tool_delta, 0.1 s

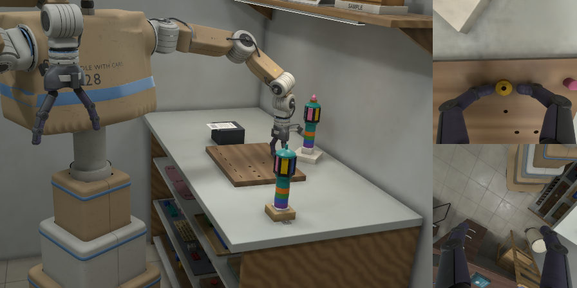R -308 347 1018, 0 100 0, 66 0 75, 126, tips 0 -74 146, 0 74 147. L 267 678 1738, 0 100 0, 32 0 -95, 36, tips 0 27 130, 0 -26 131. Base. Camera 701, 2 34 94, 100 -5 0

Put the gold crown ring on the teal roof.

R500500500 L500500502500500500501t500500500i500500500 B500500500
